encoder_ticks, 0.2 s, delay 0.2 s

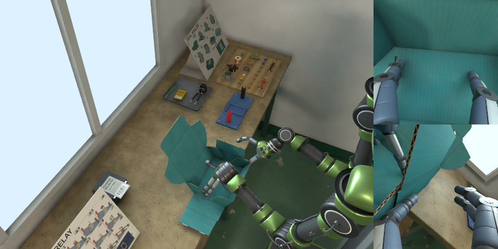R joints 12 -16 116 45 -78 3, 531 -183 875, 92 23 -32, 38 -68 63, 71, tips 0 -44 146, 12 44 147, -12 44 147. L joints -20 11 94 30 -73 103, 587 7 819, 37 4 -93, 4 -100 -2, 126, tips 0 74 146, 12 -67 149, -12 -76 146. Torso joints 597. Base. Camera 249 865 2243, 32 -58 -75, -88 -48 0
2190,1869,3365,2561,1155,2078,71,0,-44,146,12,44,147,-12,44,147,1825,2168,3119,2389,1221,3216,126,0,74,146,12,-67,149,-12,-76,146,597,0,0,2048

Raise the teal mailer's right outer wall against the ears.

2251,1883,3347,2584,1121,2037,75,0,-47,146,12,45,147,-12,45,147,1824,2167,3103,2386,1231,3210,126,0,73,147,12,-71,148,-12,-72,148,596,0,0,2048
